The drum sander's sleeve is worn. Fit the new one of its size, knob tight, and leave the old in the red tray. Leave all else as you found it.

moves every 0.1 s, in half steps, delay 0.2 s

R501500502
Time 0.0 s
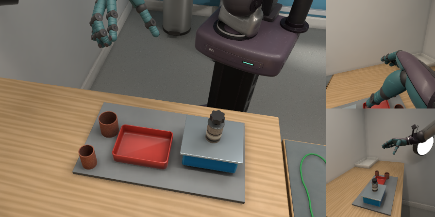C547 R489580373537564433434468432096t515488623i521606624m504606625r487607622l472604602e556514455

hold
Ri501500500r500489501l500498501
Ri502500500m501500500r500458494l502476507
Rm502500500r502436467l506446496
Rm502500500r503447447l507438468
Ri501500500r502475452l504461454
Rl501488464
Rl501500483
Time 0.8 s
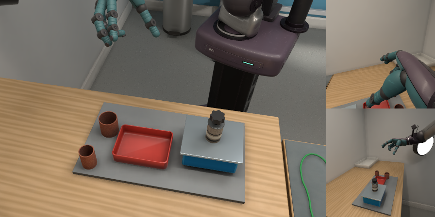C547 R489580373537564433434468432096t515488623i523606624m506606625r489543592l477552599e556514455

Rt500501500i500499500m500499500r500500498l501500495
R503500501503498498500t500512501i500485501m500488500l501500496
R508504497509496492500
R516510491519494485500t500514501i500487500m500488500
R523516487526492477500t500512500i500489500m500488500
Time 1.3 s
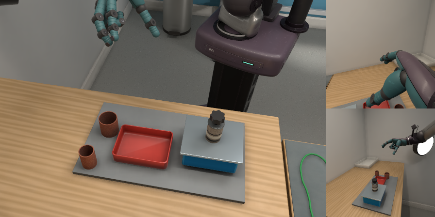C547 R489580373538564433434468432096t515491624i524601625m506604625r490540567l479539561e556514455

R529520482535490473500t500513500i500488500m500488500
R534522482539490473500t500512500i500495500m500488500
R535522481543492475500t500505500i500495500m500495500
R538522481547496477500t500503500m500495500
R540522480548500481500t500503500i500497500r500501499
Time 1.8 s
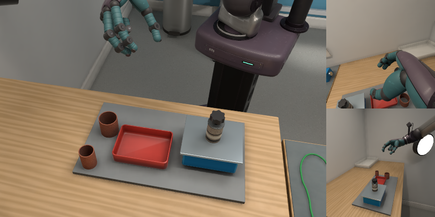C547 R494583371550568447435489425056t515511624i524581625m506583625r490540566l479539559e555514454

R540524480550502485500t501517498i499491499m500491498r500501498l500500498
R541524479551506489500t500507499i500496499m500496499r500500499l501500500
R543524478551508494500t500498500i500501500m500501500r500500501l500500501
R544524479550512499500r500500501
R547524480549514505500
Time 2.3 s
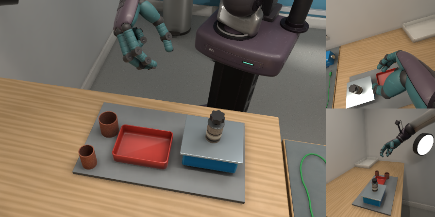C547 R501588367560574470436522426035t516524623i523573625m506574624r490540565l479539558e554514452

R548524479547516511500
R551526479546518517500
R553528478543520524500t500499500
R555530477539522529500
R556532479531522534500
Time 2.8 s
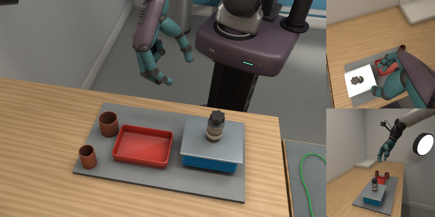C547 R510594364557582490430542443047t515516624i523578625m506578625r490540566l478539560e555514451

R557532477526522541500
R558534479519520545500
R560536481513518547500
R560540481505514550500
R560544481499510552500
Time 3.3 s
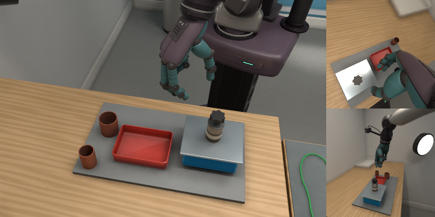C547 R520601360537593503414535463048t515515624i523578625m506578625r490540566l478539560e557514449

R555542481494506548500
R546536485491502540500
R533524492492500527500
R519514496
hold
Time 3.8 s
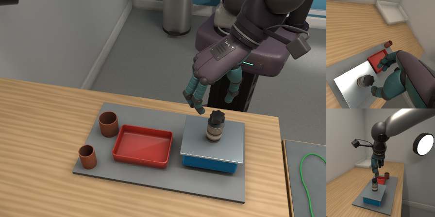C547 R530609356506600503405507470048t515515624i523578625m506578625r490540566l478539560e559515444

R501502502
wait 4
R498498504
R499496506
hold
R498498504
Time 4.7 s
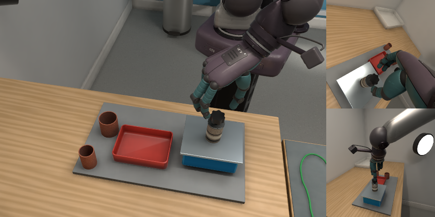C547 R532611355500600500405500469048t515515624i523578625m506578625r490540566l478539560e560515443

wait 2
R499508503
R499518503
R499528503
R499532503t500506500i500494500m500494500
R499530503t500512500i500488500m500488500
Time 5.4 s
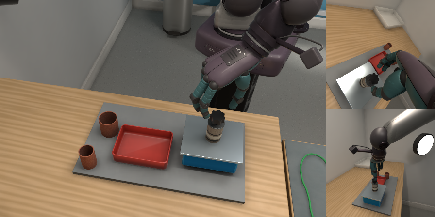C547 R532612355500600500405500469048t515515624i523578625m506578625r490540566l478539560e560515443

R499524503t500512500i500488500
R499516503t500511500i500489500m500488500
Rt500498500i500495500m500495500
Rt500500499i500499500m501500500
Rt501510497i499496498m500497498r500500499l501500499
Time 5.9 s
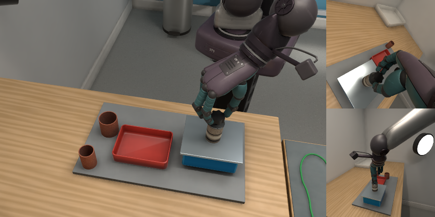C547 R532617355500600500405500469026t515525625i524566626m506566625r490540566l478539560e559516440

Rt502521494i499492497m500493497r500500497l501500497
Rt503527492i498488496m499489496
Rr500500497
Ri498487496r500500497l501500498
Rm500489495l501500498
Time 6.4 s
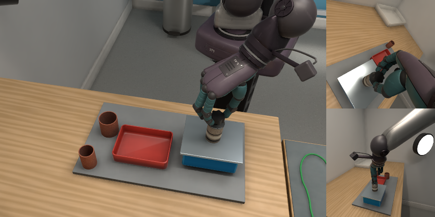C547 R532618355500600500405500469024t514526624i524565625m506565625r490540564l479539557e559516440

R497498502497496499500r500500497l500500498
R497498502497488499500r500500497l500500498
R499498503497476499500
R499498503500462500500m500490496r500501497l500501498
R498498501500440500500
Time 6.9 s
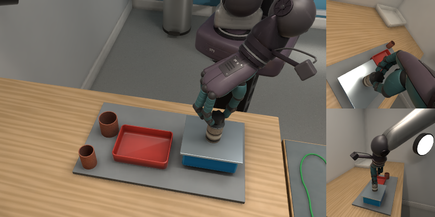C547 R532618355500600500405500467023t515527624i524565625m506564625r490540560l479540555e559516440

R498498501500422500500
R499498503500418500500r500501499l500501498
R499500503500422500500
R499500503498428501500
R501500502498432501500t497524492r499501499e484498523
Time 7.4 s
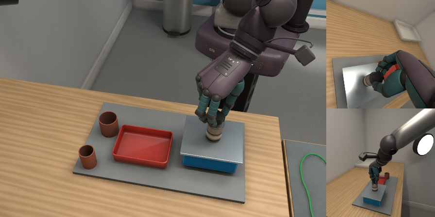C547 R532618355501600500424501435023t517527624i524565625m506564624r490541557l478541552e559515447

R501500502498434501500
R501500502498436501500t496523492r500501499
R498500501500438500500
R498500501500442500500
R497500502500442500500
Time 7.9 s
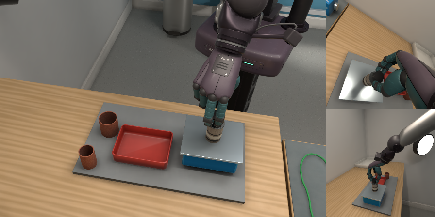C547 R532618355500600501460501408022t516528624i524566625m506565625r490542556l478541551e556514452

R498500501499440498500
R499500503499428498500
R499498503499414498500
R499498503499400498500
R498498501499380498500
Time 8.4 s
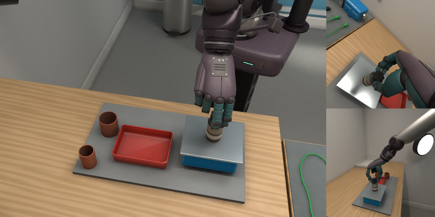C547 R532618355500600501498501400023t516528624i524566625m506565625r490542556l478541551e551515451

R499498503499364498500
R499498503499354498500
R499498503499348498500
R498498504501348497500
R498500504502346499500
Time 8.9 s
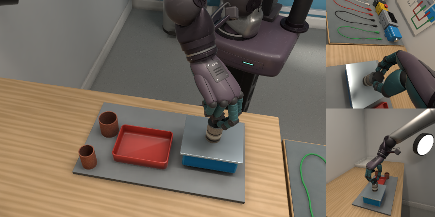C547 R532617355499600500568501427023t515527624i524565625m506565625r490542556l478541551e531520445

R498500504502346499500
R498500504503346501500
R497500502503346501500
R498498501501350502500
R498498501501364502500
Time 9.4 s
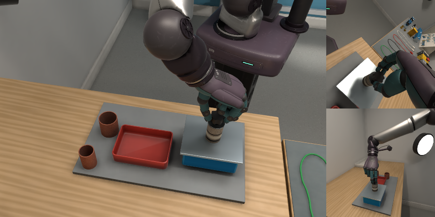C547 R532617355500600499598500518023t514527624i524565625m506565625r490542556l478541551e513534429

R498498501502384503500t501516495i499491497m500492497
R498498501502414503500t500505499i500497499m500497499
R498498501502444503500t500499500i500501500m500501500
R497500502501478502500t500497500i500503500m500503500
R498500504501506502500t500495500i499505500m500505500r500500501
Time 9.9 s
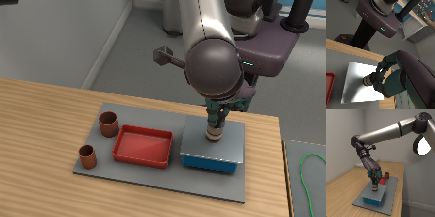C547 R532617355500600499550500586024t514527624i524566625m506566625r490542556l478541551e513543414

R498500504500542500500t500493500i499507500m500507500r500498503l501498503
R499498503500574500500t500495500i500505500r500498506l501498505
R499498503500608500500t500498500m500503500r500499504l500499504
R499498503500632500500r500500503l500499505
R499498503500648500500m500499500r500500502
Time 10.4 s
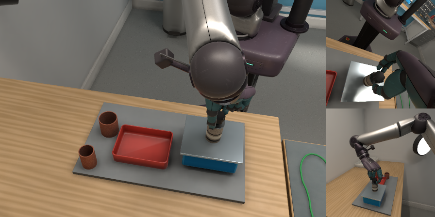C547 R532618355500600500555500583038t514520624i523573625m506573625r490541559l479540553e513543414

R499498503499656498500t501500500l501500504
R499496503499658498500r500500502
R499498503499660498500r500500502
R498498501499660498500
R498500501499660498500r500500502
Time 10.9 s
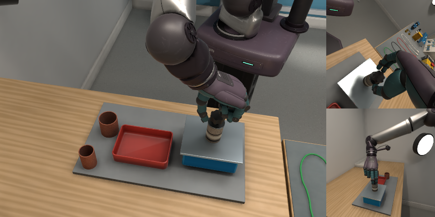C547 R532618355499600501600501506038t515520624i524573625m506573625r490541563l479539559e514533430

R497500502497660499500
R498500504498654501500
R496498505498636501500
R496498505498614501500
R498498504498596501500
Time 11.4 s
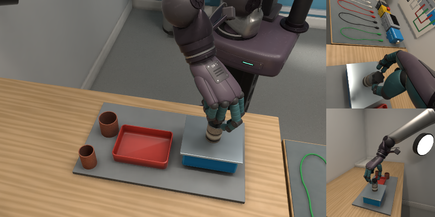C547 R532617355500600501556501417038t515520624i524573625m506573625r490541566l479539560e534519447

R499498503498584501500
R501498502497574502500
R501496502497566502500
R501496502498562501500
R500496500497560499500e536498499
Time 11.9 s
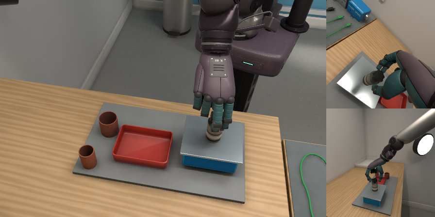C547 R532618355500600501492501400038t515520624i524573625m506573625r490541566l479539560e551515451

R500498500499560498500
R500498500498566501500
R500496500498572501500e525500483
R497496499498578501500
R497494499497584502500
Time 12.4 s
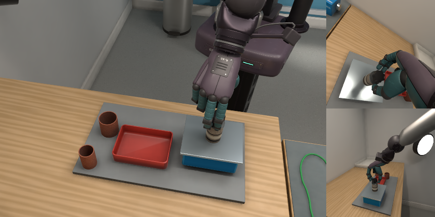C547 R532618356501600501454501411038t515520624i524573625m506573625r490541566l479539560e558514451

R497496499498604501500
R498496501499626503500
R500498500499644503500e534524394
R501498502499654503500
R501500502501658502500
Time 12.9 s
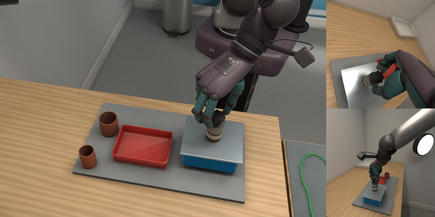C547 R532617355501600500412501453038t515520624i524573625m506573625r490541566l479539560e561515444

R502500503500658500500
R502500503502658499500
R504502502502658499500
R504502502501658497500
R504502502501656497500t500505500i500494500m500494500
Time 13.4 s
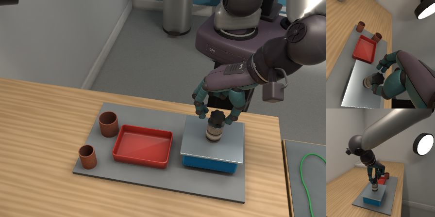C547 R531617355499600499414500550038t515520624i524573625m506573625r490541566l479539560e567522421

R504500502501642497500t500502500i500499500m500499500
R501500502502624496500t500510499i499496500m500496499r500500499l500500499
R501500502499592496500t500508500i500495500m500495500r499500500l500499500
R500500500499562496500t500499500i500495500m500496500
Rt500496500i500495500m500496500r500500501
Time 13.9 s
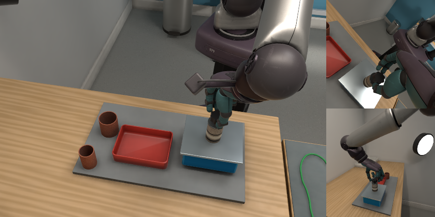C547 R532617355498600500494500600032t515524624i524571625m506570625r490541566l479539560e564532405

Rt501503500i500499500m500499500
R501500502499506498500t501514497i499495498m500494498r500500499l500501498
Rt502524494i499491497m499490496r500500497l501500497
Rt502525492i498489496m499487495
Ri498489497r500500497l501500497
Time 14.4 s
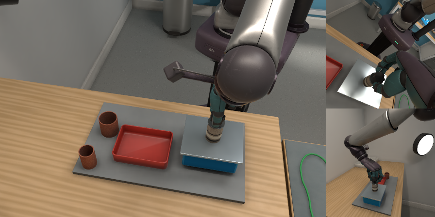C547 R532617355499600500521500598025t515526624i524565625m507567625r490540566l479539559e562534402

Rt502522493r500500497
R501498502499494498500t502520494i499491497m500490496l501500497
R501498502499482498500t501518495i499492498m500491497r500500497l500500498
R501498502500456500500t501517495i499493498l500500498
R499498503500426500500t500516495m500492497r500501497l500501498
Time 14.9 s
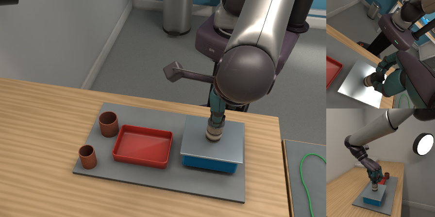C547 R532617355499600500521500598023t515527624i524564625m506566625r490540561l479539555e562534402

R499500503500394500500t499515496i499493498
R499498503500368500500t499514496
R499498503500352500500i499494498r499501498l500501499e521450576
R499498503501344502500m500493498
R499498503501342502500i499495499
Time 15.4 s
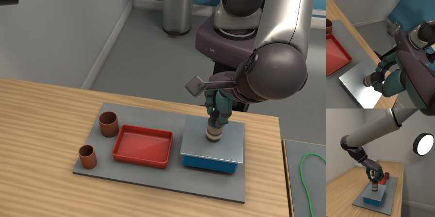C547 R532617355500600499473501596023t516527624i524565625m506566625r490541558l479540552e565531407

R501498504501340502500
R501498504501340502500t498515496m500494498r500502499l500501499
R501498504501340502500
R501498504499340503500
R499500506498344501500
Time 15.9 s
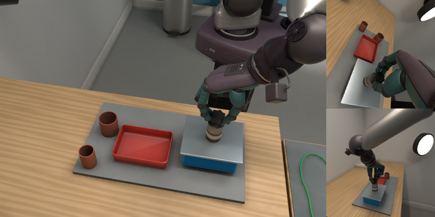C547 R532617355501600499404501527023t516526624i524564625m506566625r490542556l478541551e566520426

R499498506498362501500
R499500506498384501500
R497500507498404501500
R497500507498414501500t497514496e480496538
R496500505498424501500
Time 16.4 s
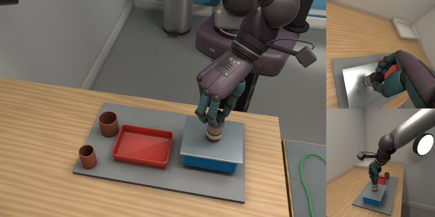C547 R532617355501600501423501437023t516527624i524564625m506566625r490543556l478542551e561515446

R496500505498432501500
R493500505498438501500
R493500505498440501500e470502506
R493500505498440501500e463502503
R493500505498436501500e454504500
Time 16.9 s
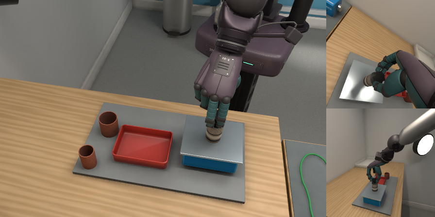C547 R533617355501600501463501407023t516527624i524565625m507567625r490543556l478542551e558514451

R495500503499428498500
R494498502499422498500
R494498502499416498500
R496498501499396498500
R496498501499374498500
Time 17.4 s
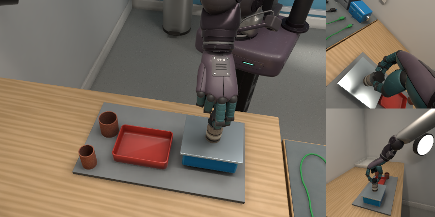C547 R533617355500600501504501400023t516528624i524565625m507567625r490543556l478542551e550515451

R496498501498356497500
R496498501498346497500
R494498502498342497500
R496498501499342498500
R496500501499342498500
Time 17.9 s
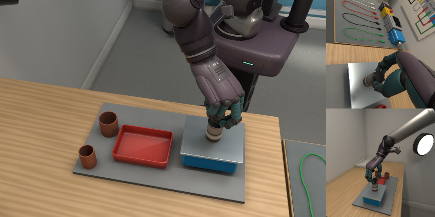C547 R533617355500600501575501433023t515527624i524565625m507567625r490543556l478542551e530521444

R497500499500342500500
R497500499502342499500
R497498499503342501500
R499498498503356501500
R499498498503372501500t497510497i499496499m500494498
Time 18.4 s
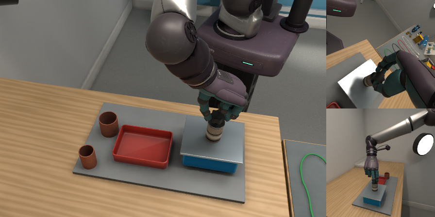C547 R532617356500600499595500531023t515527624i524565625m507567625r490543556l478542551e514535426

R500498500502404499500t499504499i500498499m500498499
R500498500500434500500t500499500i500501500m500501500
R501498502500470500500t500497500i500503500m500503500
R501498502500498500500t500495500i500505500m500505500
R501500502500534500500t499494500i500507500m500506500r500499502l500499501
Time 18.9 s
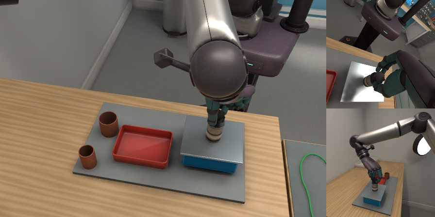C547 R532617355500600500546500589025t515526624i524566625m507568625r490543556l478542551e514542413

R499500503500568500500t500496500m500504500r500498506l501498505
R499500503500602500500r500498504l500498504
R498498504500628500500r500499507l501499506
R497498502500646500500r500499505l500499504
R498496501500654500500r500499505l501500504
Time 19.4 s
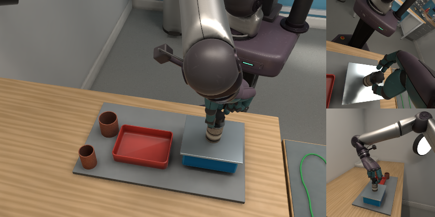C547 R532617355500600500564500577038t515520624i524573625m507574625r490541560l478540554e513541416

R498498501499658498500r500500502
R499498503499658498500r500500501e566420605
R498498504499660498500l500500501
R497498502497660499500
R497498502498660501500
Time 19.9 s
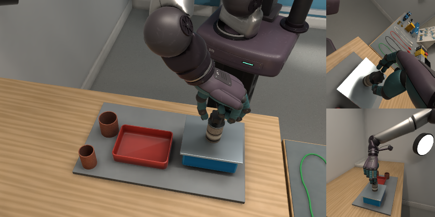C547 R532617355500600501599501490038t515520624i524574625m507574625r490540566l479539559e517530433

R497500502498658501500
R498500504498640501500
R498498504497620499500
R496498505498602501500
R498498504498590501500
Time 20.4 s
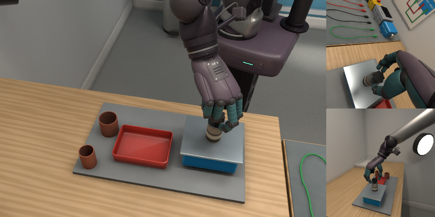C547 R532617355500600502543501410038t515520624i524574625m507574625r490540566l479539560e540517448

R499498503498578501500
R501496502497568502500
R501496502497562502500
R503496501498560501500e536498499
R500496500497560499500
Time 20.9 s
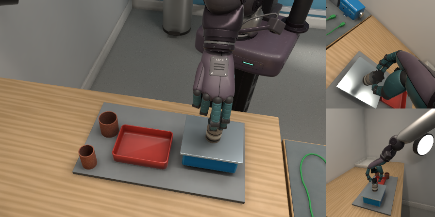C547 R532618356501600501484501401038t515520624i524574625m507574625r490540566l479539560e553514452

R500496500499566498500
R500496500498574501500e525500483
R497496499498578501500
R497496499498584504500
R497496499499604503500
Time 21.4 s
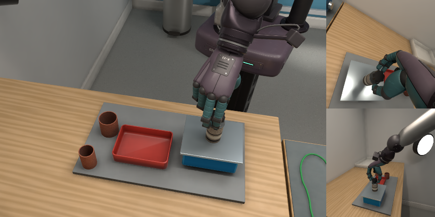C547 R532617356501600501446502416038t515520624i524574625m507574625r490540566l479539560e559514451

R497498499499626503500
R499498498498644501500
R500498500499654503500
R502498503501656502500
R503500505501658502500
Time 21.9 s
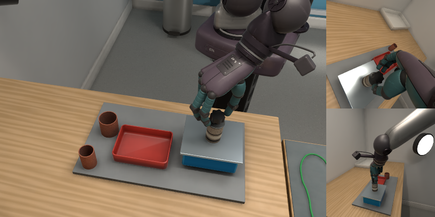C547 R532617355501600500405501470038t515520624i524574625m507574625r490540566l479539560e562516440

R505502504502658499500
R502502503502658499500
R502502503501658497500
R504500502501656497500t500505500i500495500m500494500
R503500501501642497500t500501500i500499500m500499500
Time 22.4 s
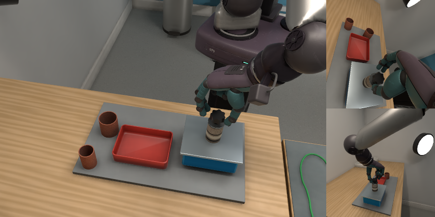C547 R531617355499600499426500567038t515520624i524574625m507574625r490540566l479539560e566525417

R503500501501624497500t500506499i499498499m500497499r500500499l500500499
R501500502499592496500t500508500i500495500m500495500r500500501l501500500
R501500502499562496500m500495500r500500501
R499500503499534496500t500496501i500495501r500500501
Ri500496500m500501500
